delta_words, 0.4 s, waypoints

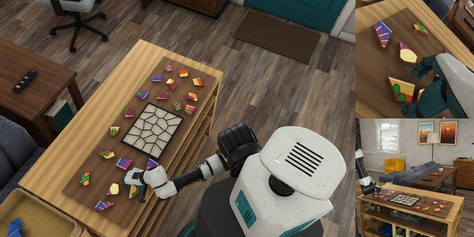R -171 1377 512, -2 100 1, -94 -2 34, 57, tips 15 12 125, 23 84 125, 6 84 125, -10 40 66, -21 39 60. Base. Camera 1428, 1 84 54, 100 -2 0

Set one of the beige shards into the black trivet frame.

R left 1 down 14 near 2 tipaway 0 open 3t500497500i500500500m500500500r500499501l500500501 B500500500
